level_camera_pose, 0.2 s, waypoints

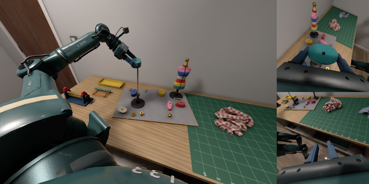R 621 320 -202, -24 65 73, 95 0 31, 29. L -15 180 516, 75 66 0, -1 1 -100, 87. Base. Head 42 37. Camera 524, 0 60 80, 100 0 0
R655580199476565573595500531029 L496545379575566500499501400087 B500500500 E500500

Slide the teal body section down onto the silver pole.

L498545381575566501501501400081
